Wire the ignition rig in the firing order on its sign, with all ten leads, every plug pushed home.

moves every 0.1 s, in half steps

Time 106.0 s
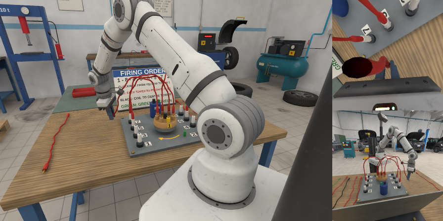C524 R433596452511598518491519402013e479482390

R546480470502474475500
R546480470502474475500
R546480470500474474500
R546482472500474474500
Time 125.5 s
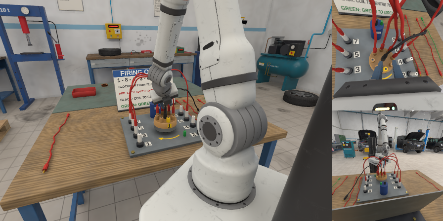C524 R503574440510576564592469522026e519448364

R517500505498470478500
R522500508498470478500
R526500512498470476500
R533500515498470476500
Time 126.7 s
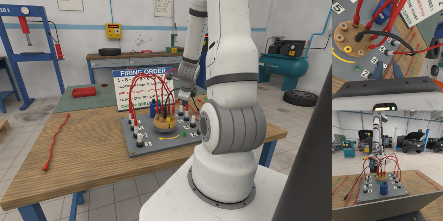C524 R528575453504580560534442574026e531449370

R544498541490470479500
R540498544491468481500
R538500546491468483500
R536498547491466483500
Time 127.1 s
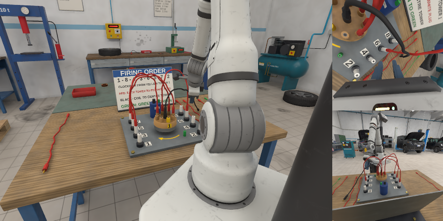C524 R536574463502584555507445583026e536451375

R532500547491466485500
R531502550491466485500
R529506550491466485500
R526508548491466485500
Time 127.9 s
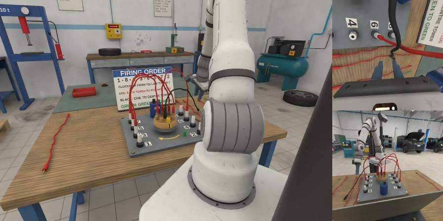C524 R548579483497590543453461579026e542461392

R516530546493466485500
R514532546493468483500
R514532544495468481500
R511530543495468481500
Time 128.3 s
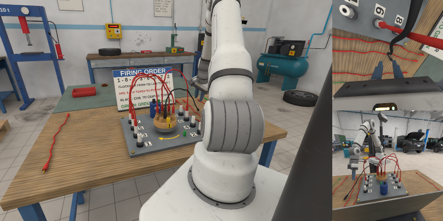C524 R551585493498593537431472566026e544469402

R512530545495468481500
R512532545496468478500
R512532545498468478500
R510532545498468478500
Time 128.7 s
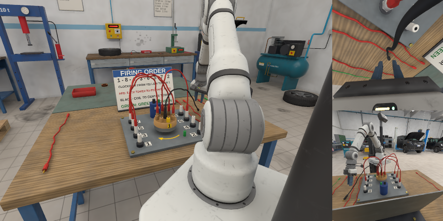C524 R554592502504594534413486548026e544478411

R509534543496470478500
R508534537497478482500
R507528527500484488500
R505520515501490494500
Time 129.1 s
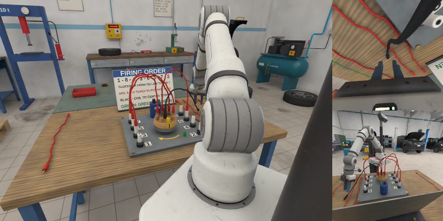C524 R555599510510594534405499532026e543487417

R501514508
R501506504
hold
hold
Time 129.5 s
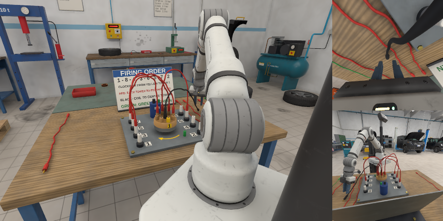C524 R556601512511593534405500530026e543489418

hold
hold
R500506500500500498496
R500514502
R501530508502506500500
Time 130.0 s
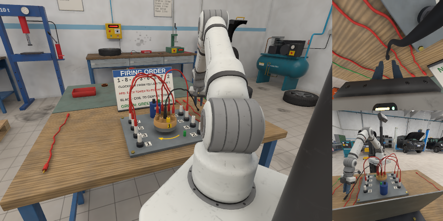C524 R556602512512593534405501530022e543490419

R504542511502512500500
R504546511502510500500
R504542511
R503530508
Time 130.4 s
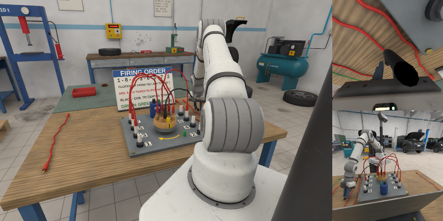C524 R556611514514593534407500536022e543497423

R503518506
R502508502
hold
hold
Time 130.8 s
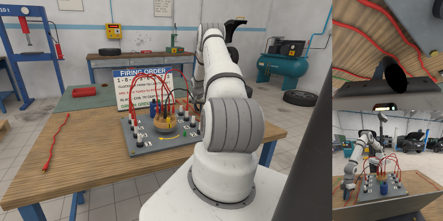C524 R557614515514593534407500536022e543499424

R500498500500500500477
hold
hold
hold
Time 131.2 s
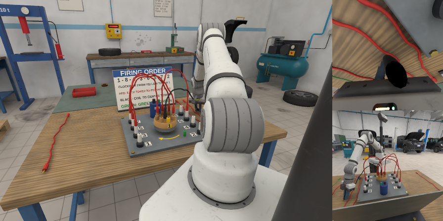C524 R557614515514593534407500536013e543499424

hold
hold
R500482500
R498462500
R495438497496502501500
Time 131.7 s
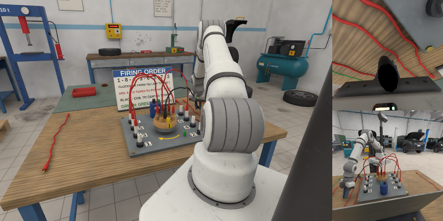C524 R557609515514593534407500536013e543497423

R490424490490504504500
R481410485485506507500
R474402476481508507500
R467400471479508510500
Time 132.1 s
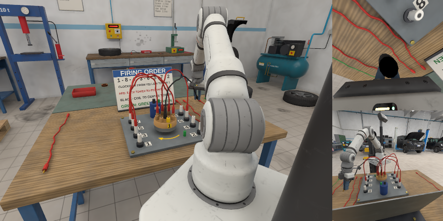C524 R552589511511597523409500541013e541488417

R464402470478508512500
R466402469478508514500
R466404469478506514500
R462402468478506514500
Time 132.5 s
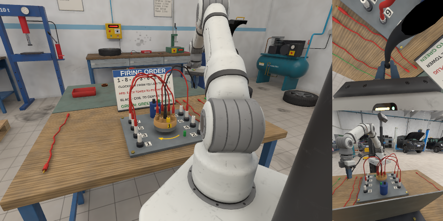C524 R545568504502600507411498545013e539480412

R456408469476508514500
R438434470472510517500
R416466474469510519500
R401498478469510519500
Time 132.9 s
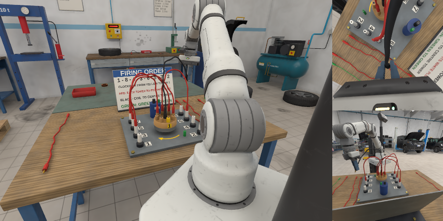C524 R530556498489599488414497552013e537481413

R395518481469510519500
R393528480469510519500
R391528482471510519500
R393528480471510519500
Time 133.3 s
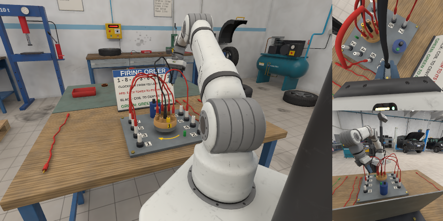C524 R507561494475591468419498558013e530492420

R395528477471510519500
R398534475473510519500
R406538473474510517500
R433542477482506511500
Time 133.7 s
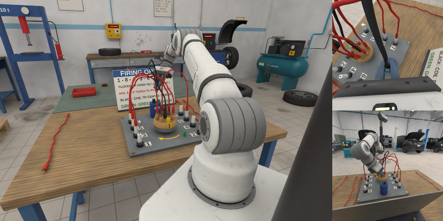C524 R486569489462580453423500564013e523504425

R465542486491504508500
R486530492
R495518495
hold
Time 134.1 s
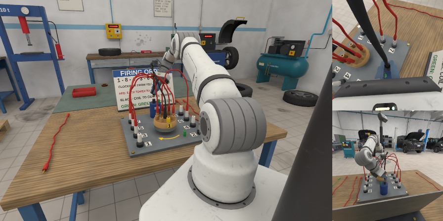C524 R483575487459578452424500565013e521507426

hold
hold
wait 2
R500506500
R502514500
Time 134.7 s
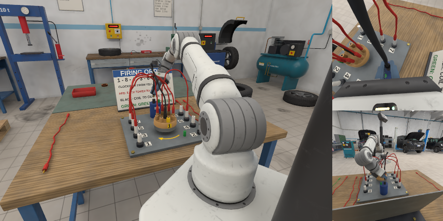C524 R483575487459578452424500565013e521507426

R502520498500498498500
R500520500
R498514500
hold
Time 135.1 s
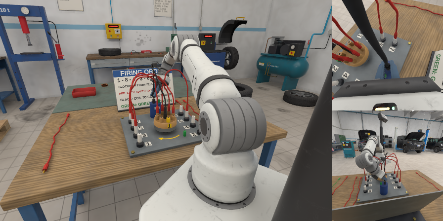C524 R483578487460578452423500564013e521509427

hold
R502514498
R500524498
R500530498504500497500
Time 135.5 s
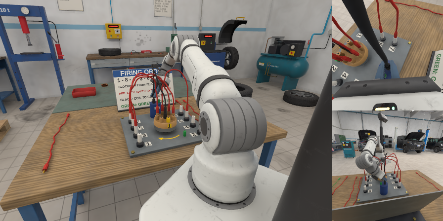C524 R483580487460578452423499564013e521509427

R500532498505500495500
R500532500498500498500
R502524500492500503500
hold
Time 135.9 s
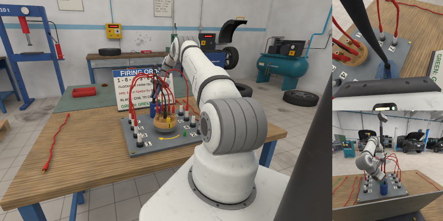C524 R483581487459577452423499564013e521511427

R502522500500502498500
R500512500
R502500500
R502498500
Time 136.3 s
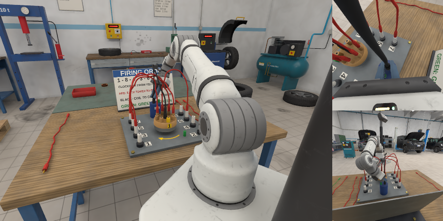C524 R483581487459578452424499564013e521510427

R502498500500500498500
hold
hold
R502498500500500500510
R502498500500500500509
